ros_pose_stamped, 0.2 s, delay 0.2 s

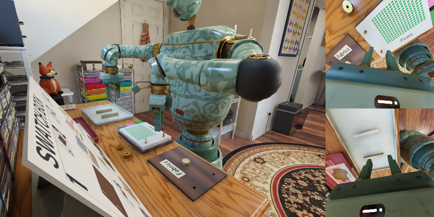R 405 -256 109, 0 0 -100, -100 -1 0, 44. L 386 128 75, 1 -1 -100, -75 -66 0, 36. Base. Camera 714 567 317, -59 -75 -31, -79 61 2
right_pose: {position: {x: 0.4053, y: -0.2556, z: 0.1089}, orientation: {x: 0.710, y: -0.704, z: 0.000, w: 0.000}}
right_gripper: {position: 0.0440}
left_pose: {position: {x: 0.3859, y: 0.1278, z: 0.0753}, orientation: {x: 0.910, y: -0.414, z: 0.007, w: 0.001}}
left_gripper: {position: 0.0360}
base: {forward: 0.0000, left: 0.0000, turn_left: 0.000}

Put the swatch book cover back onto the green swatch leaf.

right_pose: {position: {x: 0.4053, y: -0.2557, z: 0.1092}, orientation: {x: 0.710, y: -0.704, z: 0.000, w: 0.001}}
left_pose: {position: {x: 0.3932, y: 0.2006, z: 0.0735}, orientation: {x: 0.962, y: -0.274, z: 0.007, w: -0.003}}
